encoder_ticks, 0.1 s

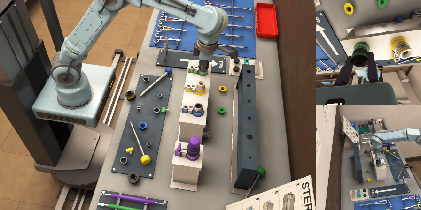R joints -17 31 -32 73 -14 97 132, 611 -17 161, 0 -1 -100, 10 -100 1, 34. Torso joints 413. Base. Camera 606 -826 917, -12 62 -77, 98 19 0
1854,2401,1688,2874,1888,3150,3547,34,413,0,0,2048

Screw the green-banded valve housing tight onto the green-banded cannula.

1834,2401,1658,2885,1904,3148,3644,0,413,0,0,2048
